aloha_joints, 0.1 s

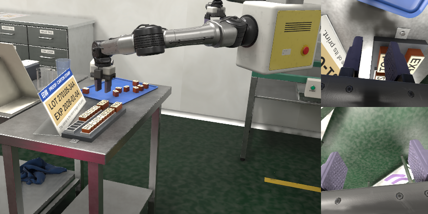R joints 102 27 -89 88 100 -97 62, 561 -108 301, 0 0 -100, 0 -100 0, 94. L joints 105 95 -120 93 88 -75 125, 347 653 84, 0 0 -100, -80 -60 0, 35. Torso joints 337. Base. Camera -1077 1242 572, 80 -50 -35, -51 -86 5
[1.832, 1.667, -2.095, 1.616, 1.531, -1.312, 2.180, 0.37, 1.777, 0.473, -1.557, 1.535, 1.751, -1.685, 1.074, 1.00, 0.337, 0.000, 0.000, 0.000]

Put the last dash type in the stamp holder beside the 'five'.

[1.774, 1.466, -2.102, 1.421, 1.650, -1.249, 2.120, 0.37, 1.777, 0.473, -1.557, 1.536, 1.751, -1.684, 1.074, 1.00, 0.337, 0.000, 0.000, 0.000]
